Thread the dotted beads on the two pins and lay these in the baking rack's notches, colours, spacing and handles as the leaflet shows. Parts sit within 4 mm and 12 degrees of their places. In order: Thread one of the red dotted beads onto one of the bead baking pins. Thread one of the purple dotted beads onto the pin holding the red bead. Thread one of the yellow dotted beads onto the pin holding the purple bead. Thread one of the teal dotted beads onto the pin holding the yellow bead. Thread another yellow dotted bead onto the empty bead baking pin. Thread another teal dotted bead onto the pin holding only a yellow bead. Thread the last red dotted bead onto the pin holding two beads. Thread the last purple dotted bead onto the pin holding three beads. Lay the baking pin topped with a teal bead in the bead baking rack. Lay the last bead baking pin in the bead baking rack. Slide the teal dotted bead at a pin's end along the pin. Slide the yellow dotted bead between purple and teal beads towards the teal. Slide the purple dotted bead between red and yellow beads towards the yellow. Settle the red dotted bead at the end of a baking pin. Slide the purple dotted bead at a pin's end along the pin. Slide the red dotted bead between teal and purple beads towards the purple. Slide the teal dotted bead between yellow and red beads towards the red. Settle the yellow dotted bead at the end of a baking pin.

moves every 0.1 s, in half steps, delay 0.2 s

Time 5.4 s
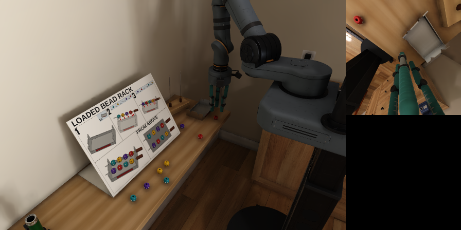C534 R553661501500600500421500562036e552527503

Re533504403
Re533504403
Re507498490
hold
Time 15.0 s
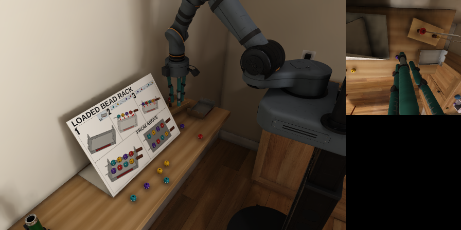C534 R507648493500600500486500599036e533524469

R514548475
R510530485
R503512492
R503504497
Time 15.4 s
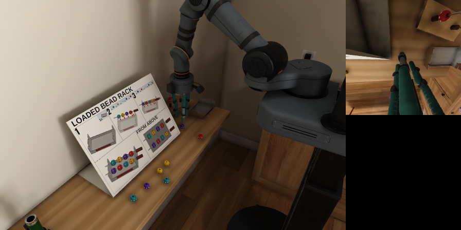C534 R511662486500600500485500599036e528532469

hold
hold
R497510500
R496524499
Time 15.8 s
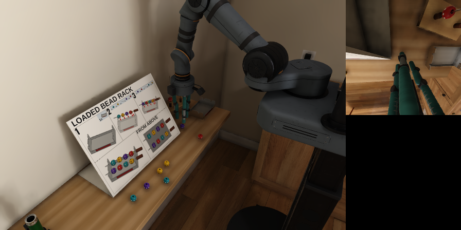C534 R512663485500600500485500599036e528533469

R497536500
R499544499
R499540499
R499528499
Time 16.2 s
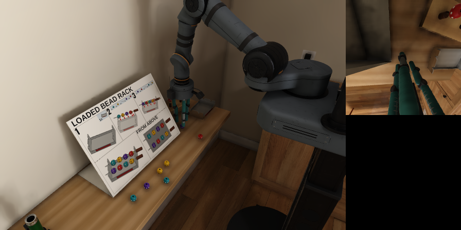C534 R511669485500600500485500599036e526537471

R500514500
hold
hold
hold
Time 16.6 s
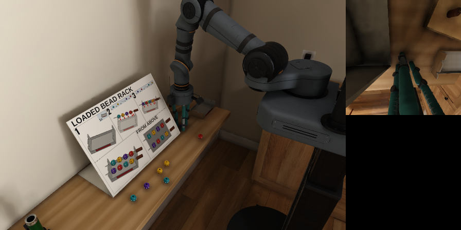C534 R511674485500600500485500599036e524543472

R500500500500500500479
hold
hold
hold
hold
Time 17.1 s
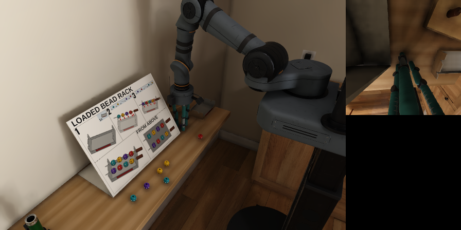C534 R511674485500600500485500599031e524543472

hold
hold
R500500500500500500492
R500498500
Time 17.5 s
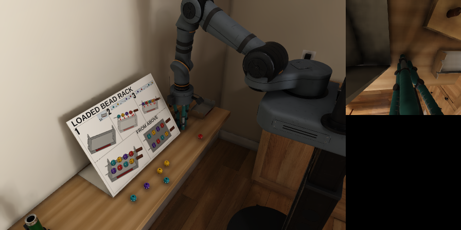C534 R511674485500600500485500599020e524543472

R500490500
R500478500
R499460504500500500504
R496440510
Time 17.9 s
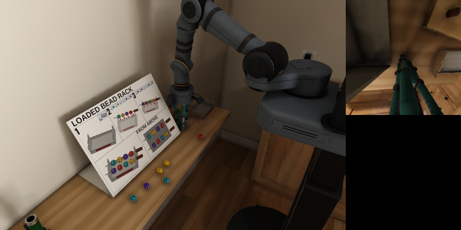C534 R511673485500600500485500599019e524542472

R491426520
R487416530
R481412538
R480412542
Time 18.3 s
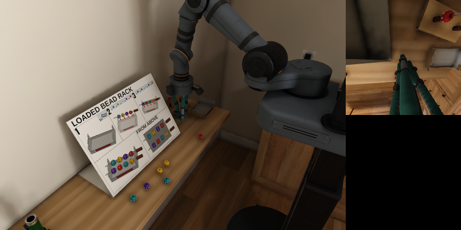C534 R510661487500600501485499599019e528532470

R479416547
R477418551
R477420556
R478424561
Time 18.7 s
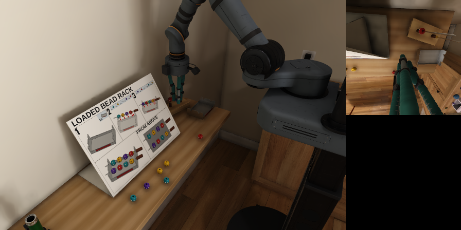C534 R506642496500600501485499599019e534522469

R477428568
R478434566500502500500
R481442561
R483454551
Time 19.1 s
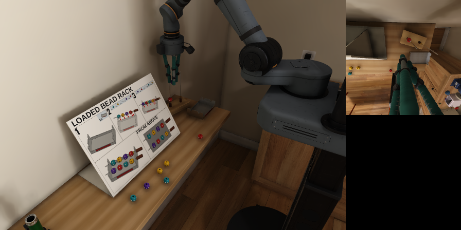C534 R501625509500600500485500599020e537519473

R488468537
R491480523
R496492510
hold
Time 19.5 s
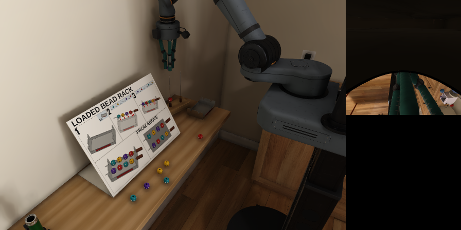C534 R498614520500600500485500599020e537520479

hold
hold
hold
R500508500
R500520500
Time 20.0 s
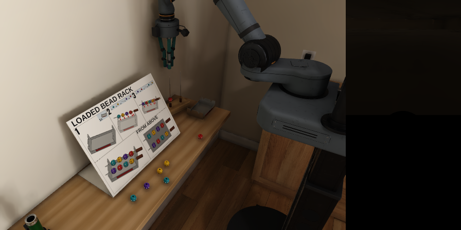C534 R497613521500600500485500599020e537521480

R500532500
R500538500
R500536500
R500530500
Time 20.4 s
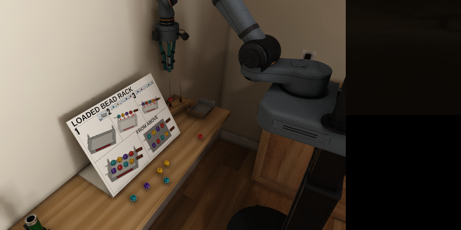C534 R497618521500600500485500599020e536522481

R500528500
R500532500
R500544500
R500558500e484530507
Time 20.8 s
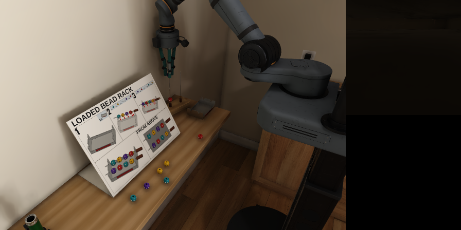C534 R497625521500600500485500599020e535524482

R500570500
R497576500
R499574501
R501564501
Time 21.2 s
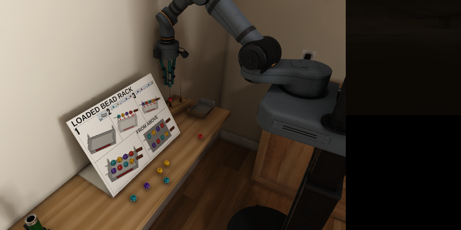C534 R497639521500600500486500599020e532530484

R500546500
R499528499500498500516
hold
R500502500
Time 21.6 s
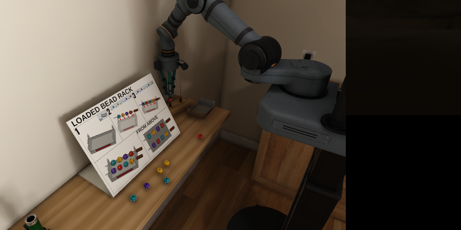C534 R497652521500600500486500599020e528538487

hold
hold
R500500500
hold
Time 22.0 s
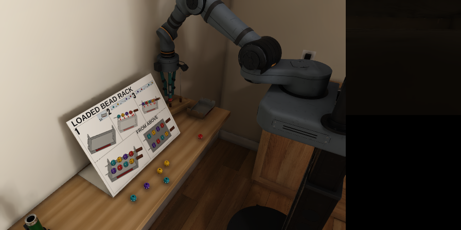C534 R497652521500600500485500599024e528539488

hold
hold
hold
hold
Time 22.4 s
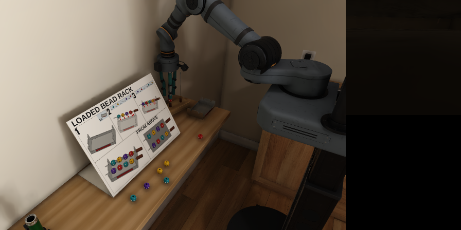C534 R497652521500600500485500599036e528539488

R500490500
R500476500
R500452500
R501432499
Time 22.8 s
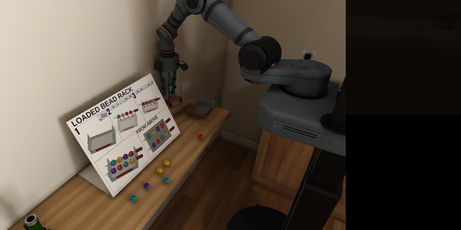C534 R497651521500600500485500599036e528538488

R501412499
R503402497
R503406483
R506420460
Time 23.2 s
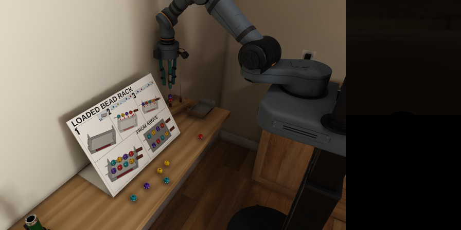C534 R497635521500600500485500599036e532530484

R510452431
R513482405
R513500394
R509510395
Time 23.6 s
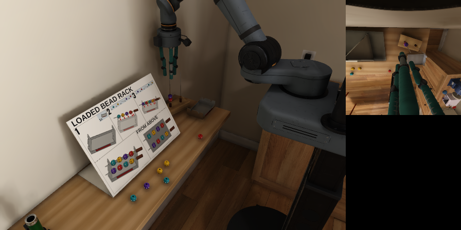C534 R499620510499600500485500599036e537519475

R505520397e499488428
R501530401
R496540400
R493546405
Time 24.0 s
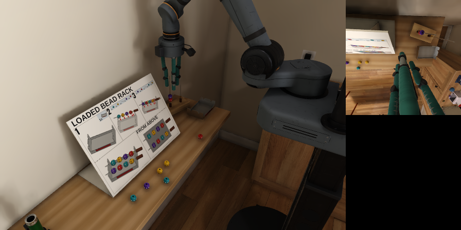C534 R501623487500600500485500599036e539514459

R491552411
R488554414
R486556412
R486556412
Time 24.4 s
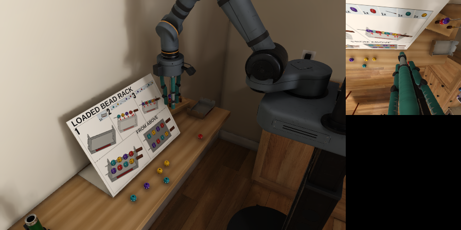C534 R499634467501600500485500599036e535515448

R485558414
R486558415
R486558415
R486558418500500503500
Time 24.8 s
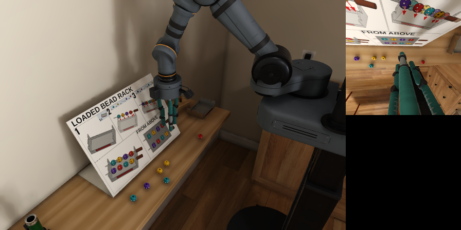C534 R496647448501600500485500599036e527521438

R485552425
R488544436
R492530458
R496518476
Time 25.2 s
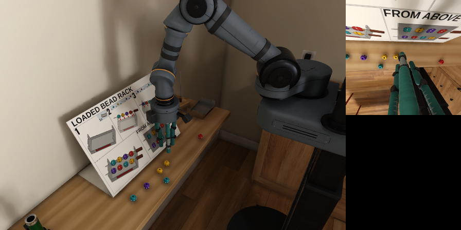C534 R493659431500600501485499599036e519530427

R497508489
hold
hold
hold
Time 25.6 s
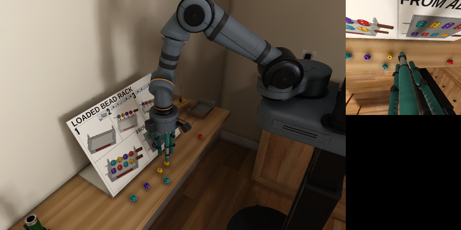C534 R493663426500600500485500599036e517534422

R500510500
R500524500
R499538499
R497544497
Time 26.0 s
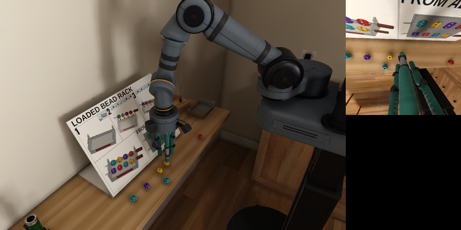C534 R493664426500600500485500599036e516535422

R500538497
R501528499
R501516499
R500504500
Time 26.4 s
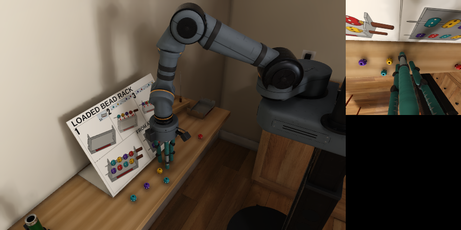C534 R492673425500600500485500599036e512542422

hold
R500500500500500500479
R500500500
hold
hold
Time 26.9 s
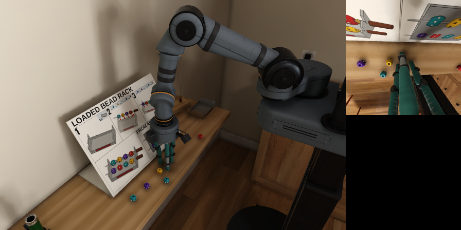C534 R493674425500600500485500599033e512543422

hold
hold
hold
R500500500500500500492
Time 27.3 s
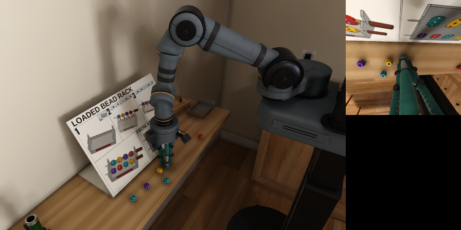C534 R492674425500600500485500599020e512543422

R500498500
R500488500
R501476504500500500504
R504456516
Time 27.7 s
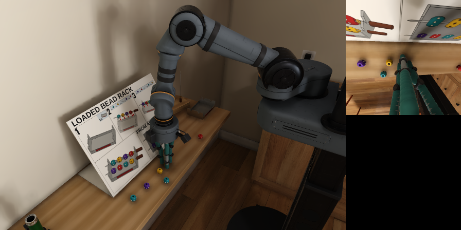C534 R492673425500600500485500599019e512543422

R508440531
R514432554e539444534
R518434575499500499500
R519436582
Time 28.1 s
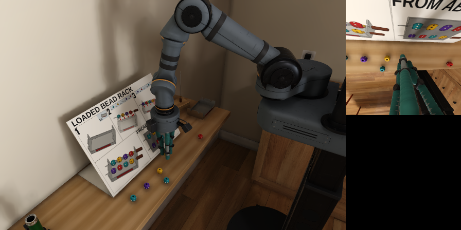C534 R493663430499600500485499599019e516535424

R519436588
R518438589
R516442588
R514444591
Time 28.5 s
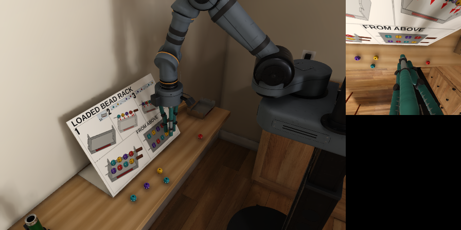C534 R497648448499600500485500599019e525524436

R512446595
R509450598
R506452598
R502454599
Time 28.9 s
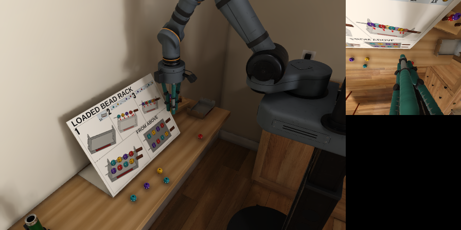C534 R500636468499600500485500599019e533517447

R499456599
R495458600
R494458602
R492460600
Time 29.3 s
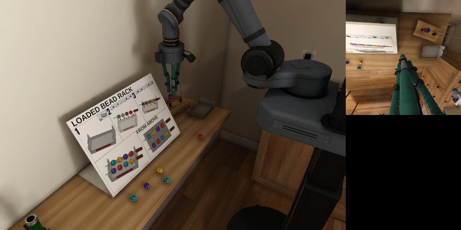C534 R500626489500600500485500599019e537515458

R491462599
R488466590
R490472578
R493480555
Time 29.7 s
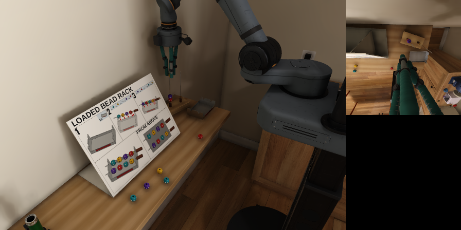C534 R499617510500600499485501599019e538517471

R496488533
R497494514
hold
hold
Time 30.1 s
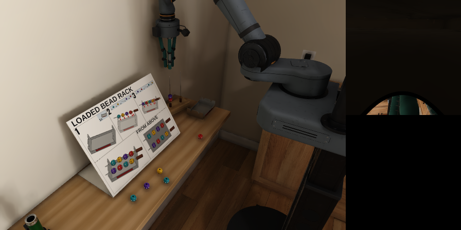C534 R498613521500600499485501599019e538520480

hold
R499512501
R499524501
R499534501
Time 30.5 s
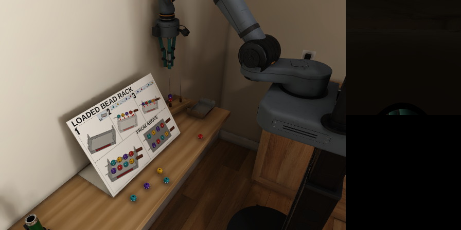C534 R497613521499600500485500599019e538520480

R500538500
R500536500
R500534500
R500534500
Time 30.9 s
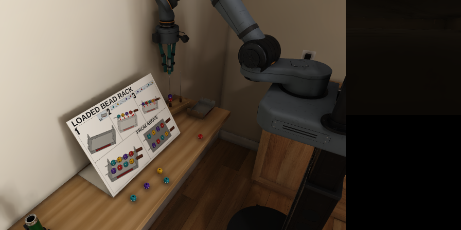C534 R497621521500600499485501599019e536523482

R500540500
R500554500e484528504
R500570500
R497576500
